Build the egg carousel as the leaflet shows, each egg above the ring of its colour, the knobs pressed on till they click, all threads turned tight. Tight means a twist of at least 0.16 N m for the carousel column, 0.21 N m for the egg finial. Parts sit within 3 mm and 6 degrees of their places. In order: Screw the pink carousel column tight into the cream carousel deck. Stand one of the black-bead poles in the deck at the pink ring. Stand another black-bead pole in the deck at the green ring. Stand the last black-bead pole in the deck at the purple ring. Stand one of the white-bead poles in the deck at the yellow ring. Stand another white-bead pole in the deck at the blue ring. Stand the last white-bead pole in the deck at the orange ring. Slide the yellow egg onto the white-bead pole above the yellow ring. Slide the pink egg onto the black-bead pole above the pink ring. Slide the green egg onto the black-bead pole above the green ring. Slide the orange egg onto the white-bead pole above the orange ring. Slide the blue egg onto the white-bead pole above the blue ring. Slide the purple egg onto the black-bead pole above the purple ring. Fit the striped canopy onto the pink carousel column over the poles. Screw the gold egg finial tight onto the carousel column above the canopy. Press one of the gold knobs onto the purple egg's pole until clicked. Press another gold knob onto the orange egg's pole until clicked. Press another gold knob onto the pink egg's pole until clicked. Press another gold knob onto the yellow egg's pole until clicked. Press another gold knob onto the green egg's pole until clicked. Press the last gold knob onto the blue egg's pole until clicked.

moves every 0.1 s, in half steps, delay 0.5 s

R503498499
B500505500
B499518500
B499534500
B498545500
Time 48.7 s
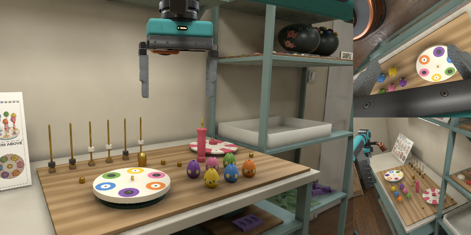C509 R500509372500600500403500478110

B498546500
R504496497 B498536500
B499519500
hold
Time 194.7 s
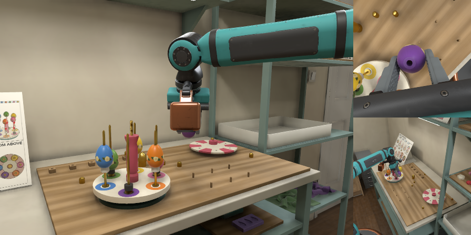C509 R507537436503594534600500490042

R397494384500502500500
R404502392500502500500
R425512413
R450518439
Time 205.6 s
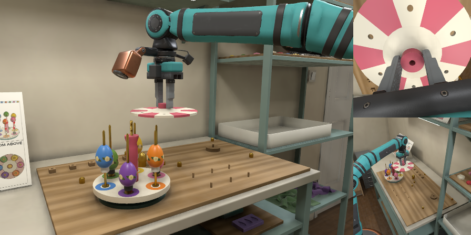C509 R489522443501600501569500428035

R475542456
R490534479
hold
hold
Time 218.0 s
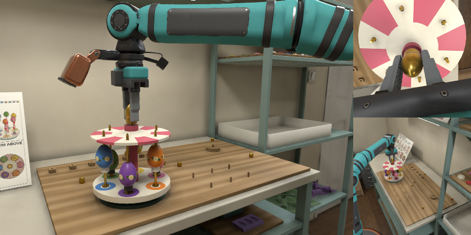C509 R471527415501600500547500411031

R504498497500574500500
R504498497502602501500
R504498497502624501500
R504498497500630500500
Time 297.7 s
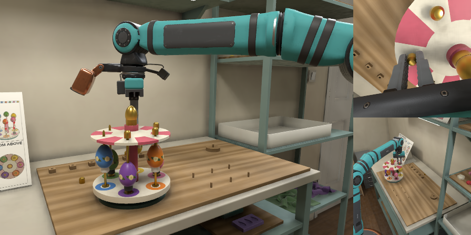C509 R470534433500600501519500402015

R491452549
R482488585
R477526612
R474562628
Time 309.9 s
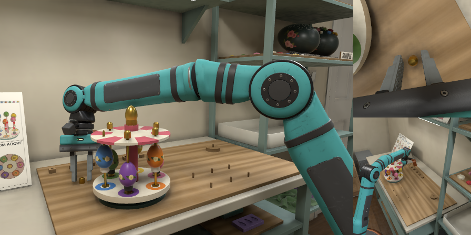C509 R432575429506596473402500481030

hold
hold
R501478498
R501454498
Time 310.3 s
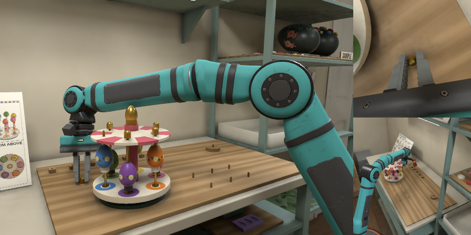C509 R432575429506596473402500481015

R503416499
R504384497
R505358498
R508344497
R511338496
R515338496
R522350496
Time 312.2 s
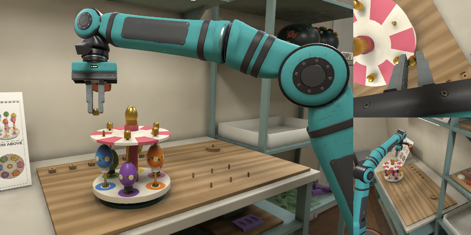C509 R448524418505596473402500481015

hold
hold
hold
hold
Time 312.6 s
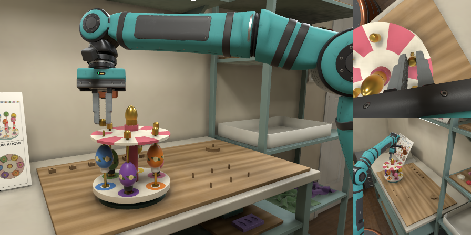C509 R455529405505596473402500481015

R503498499
R504502497
R504506497
R504510497
R503512499
R503512499
R503510499
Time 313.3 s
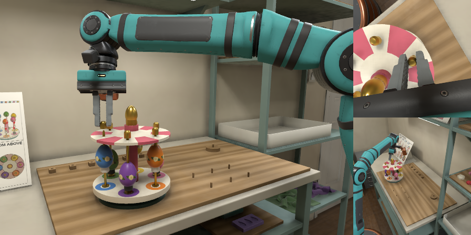C509 R456529404505596473402500481015

R501510498
R501510498
R501512498
R503516499
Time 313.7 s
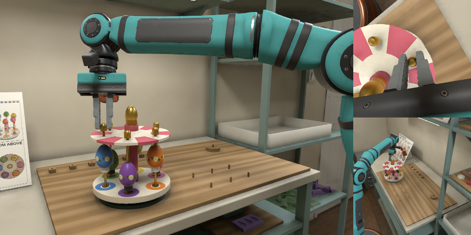C509 R456532404505596473402500481015

R501520498
R501524498
R501526498
R501498498500500500500
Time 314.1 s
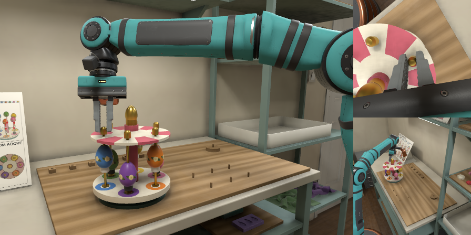C509 R456533404505596473402500481015

hold
hold
hold
hold
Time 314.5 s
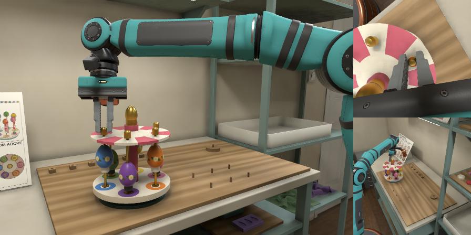C509 R456533404505596473402500481015

hold
R503496499500500500529
R503492499
R504478497
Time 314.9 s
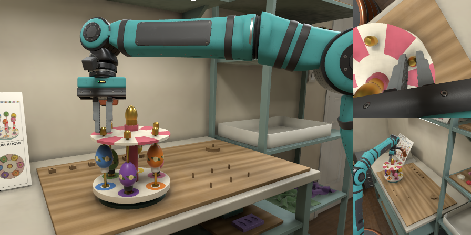C509 R456533404505596473402500481015

R509458496502500501530
R531436491508500502500
R558418487516500504500
R588406481524500505500
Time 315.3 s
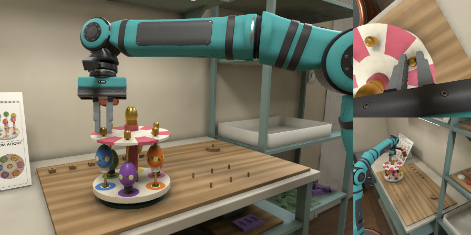C509 R456533404505596473402500481030

R605402479529500505500
R612402478530500506500
R608408480529500505500
R589424482523500503500
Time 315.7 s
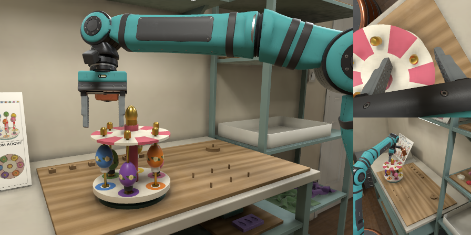C509 R457528404505596474402500481070

R568444485517500502500
R540468491511500501500
R521482495
hold
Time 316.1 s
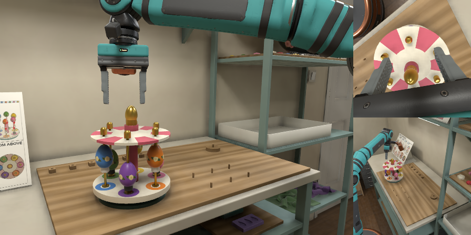C509 R472514401502599488402500481070

hold
hold
hold
hold
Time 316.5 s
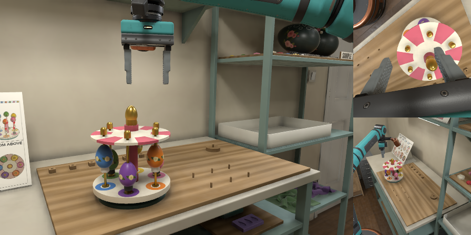C509 R484503399500600499402500481070

hold
R504498497
hold
hold
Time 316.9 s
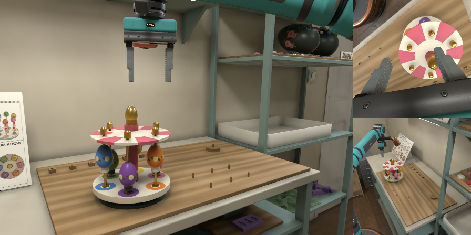C509 R484503399500600500402500481070

hold
hold
hold
hold
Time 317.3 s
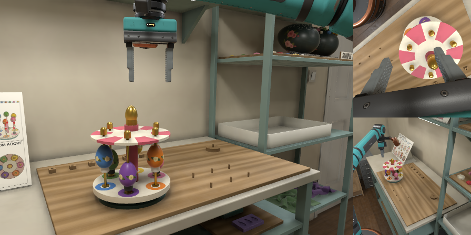C509 R484503399500600500402500481070

done
